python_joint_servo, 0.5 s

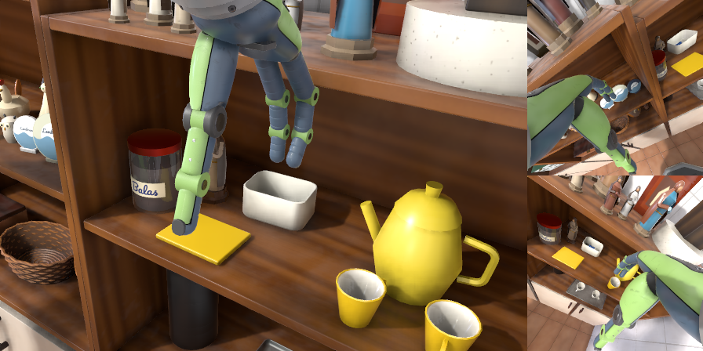R joints 18 -15 -6 91 -2 62 -31, 426 -520 245, 0 0 -100, 100 0 0, 118, tips 15 -28 141, 23 110 144, 6 110 144. L joints -47 6 6 102 -45 68 62, 441 -5 215, 0 0 -100, -100 0 0, 118, tips 15 27 141, 23 -110 144, 6 -110 144. Torso joints 476. Camera 165 -686 408, 77 44 -46, 52 -85 6
right.servo_j([0.312, -0.262, -0.105, 1.597, -0.034, 1.085, -0.537])
right.gripper.move(0.118)
right.move_thumb(0.015, -0.028, 0.141)
right.move_index(0.023, 0.110, 0.144)
right.move_middle(0.006, 0.110, 0.144)
left.servo_j([-0.823, 0.107, 0.100, 1.786, -0.780, 1.189, 1.083])
left.gripper.move(0.118)
left.move_thumb(0.015, 0.027, 0.141)
left.move_index(0.023, -0.110, 0.144)
left.move_middle(0.006, -0.110, 0.144)
torso.move(0.476)

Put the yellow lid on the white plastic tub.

right.servo_j([0.312, -0.263, -0.104, 1.595, -0.034, 1.086, -0.536])
left.servo_j([-0.822, 0.105, 0.099, 1.785, -0.779, 1.190, 1.081])
torso.move(0.423)
